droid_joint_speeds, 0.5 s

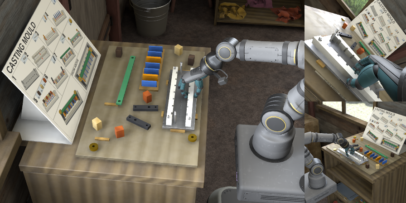R joints 18 -34 -1 137 15 42 -26, 349 -54 42, 1 -1 -100, 100 -2 1, 18, tips 13 23 104, 19 53 105, 3 53 104. Torso joints 359. Base. Camera 360 1114 1112, 7 -72 -69, -100 -9 -1

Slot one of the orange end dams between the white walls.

[0.32, 0.11, 0.35, -0.29, -0.20, 0.09, 0.65, 0.68, 0.000, -0.001, 0.000, 0.001, 0.004, 0.000, 0.001, 0.006, 0.000, 0.000, 0.000, 0.000, 0.000]
